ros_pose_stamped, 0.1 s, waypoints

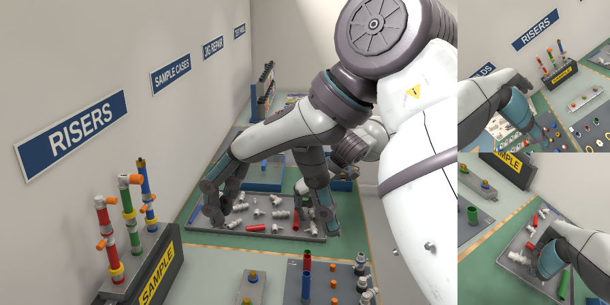R 603 -177 44, -6 -1 -100, 98 19 -6, 11, tips 21 36 153, 23 81 155, 9 54 93. L 584 419 445, 0 0 -100, -100 0 0, 119, tips 22 14 152, 30 -130 154, 6 -130 154. Base. Camera 494 798 714, 33 -85 -41, -94 -33 -6
right_pose: {position: {x: 0.6032, y: -0.1767, z: 0.0444}, orientation: {x: -0.636, y: -0.771, z: 0.022, w: 0.018}}
right_gripper: {position: 0.0108}
right_thumb: {thumb_x: 0.0213, thumb_y: 0.0365, thumb_z: 0.1530}
right_index: {index_x: 0.0234, index_y: 0.0812, index_z: 0.1553}
right_middle: {middle_x: 0.0086, middle_y: 0.0541, middle_z: 0.0932}
left_pose: {position: {x: 0.5842, y: 0.4187, z: 0.4447}, orientation: {x: 0.708, y: -0.707, z: 0.002, w: 0.000}}
left_gripper: {position: 0.1190}
left_thumb: {thumb_x: 0.0215, thumb_y: 0.0137, thumb_z: 0.1519}
left_index: {index_x: 0.0299, index_y: -0.1297, index_z: 0.1536}
left_middle: {middle_x: 0.0058, middle_y: -0.1302, middle_z: 0.1545}
base: {forward: 0.0000, left: 0.0000, turn_left: 0.000}

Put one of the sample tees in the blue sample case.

right_pose: {position: {x: 0.6025, y: -0.1719, z: 0.0229}, orientation: {x: -0.633, y: -0.774, z: 0.022, w: 0.018}}
right_gripper: {position: 0.0110}
right_thumb: {thumb_x: 0.0212, thumb_y: 0.0365, thumb_z: 0.1530}
right_index: {index_x: 0.0238, index_y: 0.0813, index_z: 0.1552}
right_middle: {middle_x: 0.0086, middle_y: 0.0541, middle_z: 0.0933}
left_pose: {position: {x: 0.5835, y: 0.4182, z: 0.4449}, orientation: {x: 0.707, y: -0.707, z: 0.000, w: 0.000}}
base: {forward: 0.0001, left: -0.0005, turn_left: 0.000}
